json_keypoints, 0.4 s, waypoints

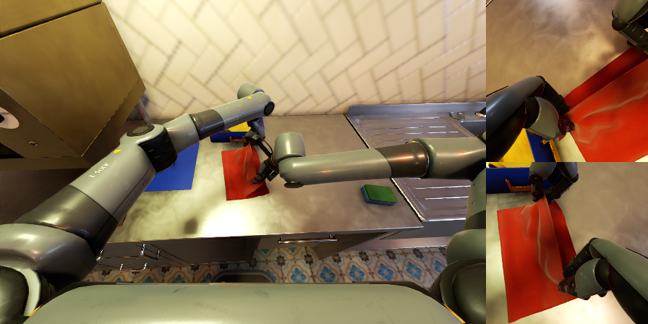R 446 -54 956, -26 53 -81, 73 -45 -52, 0, tips 17 41 124, 24 52 125, 6 48 124, -14 43 56. L 624 -22 956, -7 50 -86, -14 85 51, 0, tips 14 -40 124, 24 -50 125, 6 -49 125, -14 -43 56. Base. Head 0 52. Camera 126 -3 1465, 62 0 -78, 0 -100 0
{"right": {"points": [476.7, -117.1, 1053.0, 438.6, -49.4, 961.1, 453.1, -58.4, 950.6], "thumb": [16.7, 41.4, 124.0], "index": [23.9, 52.0, 125.4], "middle": [5.6, 47.9, 124.1], "ring": [-13.5, 42.6, 56.2]}, "left": {"points": [632.3, -82.0, 1059.8, 622.4, -13.1, 961.5, 625.3, -30.1, 951.3], "thumb": [14.2, -39.8, 123.5], "index": [23.7, -50.0, 124.6], "middle": [5.6, -48.9, 125.0], "ring": [-13.5, -42.7, 56.4]}, "base": [0.0, 0.0, 0.000], "head": [-0.001, 0.899]}

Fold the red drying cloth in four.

{"right": {"points": [479.9, -136.2, 1030.5, 440.5, -68.3, 939.1, 455.2, -76.9, 928.6], "thumb": [21.1, 74.6, 107.1], "index": [21.8, 31.6, 116.0], "middle": [5.6, 34.5, 114.9], "ring": [-13.4, 42.7, 56.1]}, "left": {"points": [635.0, -99.4, 1037.1, 624.8, -28.2, 940.6, 628.0, -44.9, 930.0], "thumb": [21.4, -71.1, 107.8], "index": [22.8, -33.9, 117.0], "middle": [5.6, -32.7, 114.9], "ring": [-13.3, -41.9, 57.1]}, "base": [-0.1, 0.0, 0.001]}
